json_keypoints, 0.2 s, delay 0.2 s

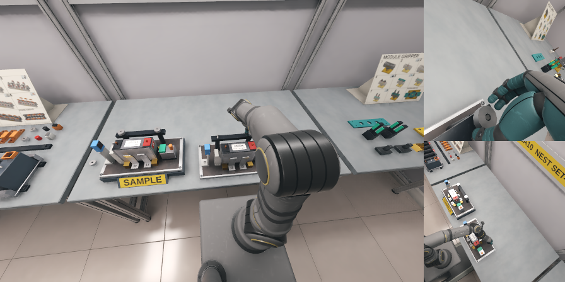R 437 -81 120, 1 1 -100, 39 -92 0, 39, tips 13 14 105, 18 65 106, 3 65 105. Base. Head -6 53. Camera 13 152 632, 60 -6 -80, -10 -100 0
{"arm": {"points": [435.4, -81.9, 240.0, 425.6, -54.3, 119.9, 448.4, -108.3, 120.0], "thumb": [12.5, 13.7, 104.7], "index": [17.6, 65.1, 105.5], "middle": [3.4, 64.7, 105.2]}, "base": [0.0, 0.0, 0.000], "head": [-0.099, 0.920]}

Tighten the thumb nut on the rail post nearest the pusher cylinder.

{"arm": {"points": [436.4, -78.8, 236.1, 408.8, -72.0, 115.9, 466.2, -82.5, 116.3], "thumb": [12.6, 13.8, 104.7], "index": [17.3, 65.6, 105.7], "middle": [3.2, 64.5, 105.5]}}
